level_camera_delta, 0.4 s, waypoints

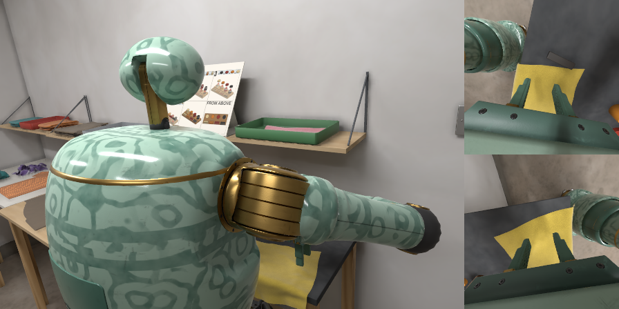R 159 549 763, 0 100 0, -55 0 -83, 45. L 1 551 863, -1 100 0, 55 0 84, 44. Base. Camera 613, -2 28 96, 100 9 0

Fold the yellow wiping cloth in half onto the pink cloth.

R501524495500489500497 L491523479500489500500 B500500500
